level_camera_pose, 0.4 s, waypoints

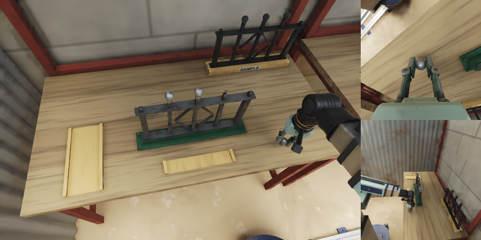R 407 698 343, 0 100 0, -93 0 36, 25. Base. Camera 761, 2 85 52, 100 -3 0
R602675336500600500407500536025 B500500500

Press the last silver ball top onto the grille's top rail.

R582637344500600500430500571000
